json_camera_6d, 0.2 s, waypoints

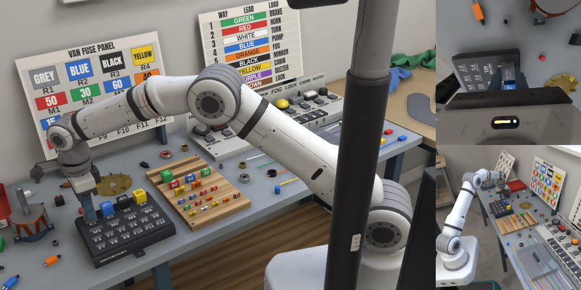R -323 165 1058, 6 86 50, -52 -40 76, 27. Camera 725, -5 -86 -50
{"arm": {"position": [-0.323, 0.165, 1.058], "rotation": [-0.854, 0.301, -0.424, -0.517, -0.402, 0.756], "gripper": 0.027}}

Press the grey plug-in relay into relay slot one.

{"arm": {"position": [-0.321, 0.185, 1.070], "rotation": [-0.854, 0.303, -0.423, -0.517, -0.400, 0.757], "gripper": 0.000}}
